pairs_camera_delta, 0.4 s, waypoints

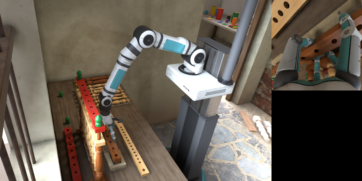R -192 261 1376, -8 85 52, -92 14 -37, 39, tips 0 -28 145, 90 -32 144, 15 23 145, -14 23 146, -90 -32 144. Base. Camera 1004, 7 -85 -52

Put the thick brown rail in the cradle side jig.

position x=-1 y=+9 z=+6 grip=-15 thumb thumb_x=+0 thumb_y=+32 thumb_z=-20 index index_x=-1 index_y=+3 index_z=+1 middle middle_x=+5 middle_y=-29 middle_z=-13 ring ring_x=-5 ring_y=-30 ring_z=-13 little little_x=+1 little_y=+3 little_z=+1
